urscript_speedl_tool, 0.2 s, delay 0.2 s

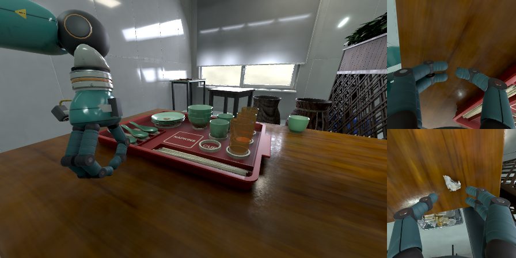R 675 132 278, 1 100 -1, 65 0 76, 54, tips 0 -36 145, 12 35 147, -12 35 147. L -157 172 228, 9 97 -22, 15 20 97, 13, tips 0 16 129, 12 -14 131, -12 -14 131. Base. Head 0 21. Camera 956, 0 35 94, 100 0 0

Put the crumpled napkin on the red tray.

speedl(in_tool([0.008, -0.004, 0.032, 0.01, -0.01, -1.30]), a=5) # right
rq_move(143) # right
set_thumb([0.000, 0.000, 0.000]) # right
set_index([0.000, 0.000, 0.000]) # right
set_middle([0.000, 0.000, 0.000]) # right
speedl(in_tool([0.000, 0.000, 0.000, 0.00, 0.00, 0.00]), a=5) # left
rq_move(230) # left
set_thumb([0.000, 0.000, 0.000]) # left
set_index([0.000, 0.000, 0.000]) # left
set_middle([0.000, 0.000, 0.000]) # left
set_base([0.000, 0.000, 0.00])
set_head([0.00, 0.00])
